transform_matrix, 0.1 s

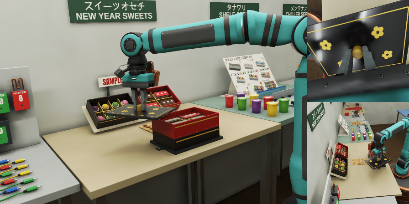R 361 466 1016, 0 0 -100, 67 74 0, 23. Camera -618 602 1246, 96 -18 -22, -20 -98 -7
matrix: -0.742 0.670 -0.003 0.361 0.670 0.742 0.002 0.466 0.004 0.000 -1.000 1.016; gripper: 0.023

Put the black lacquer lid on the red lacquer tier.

matrix: -0.939 0.343 0.000 0.376 0.343 0.939 -0.002 0.402 -0.001 -0.002 -1.000 1.024; gripper: 0.000
